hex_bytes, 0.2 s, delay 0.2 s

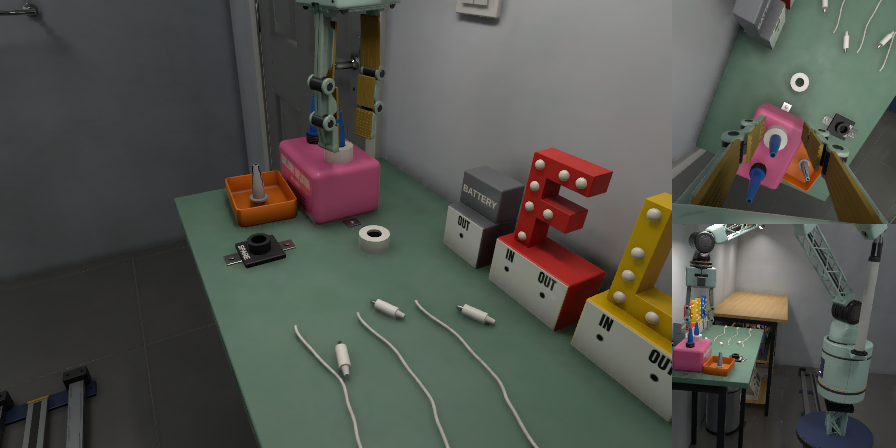R 16 211 630, -1 100 2, -72 1 -69, 64. Camera 369, 0 51 86, 100 1 0

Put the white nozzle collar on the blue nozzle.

9478A29AB7FE7E76CAA26
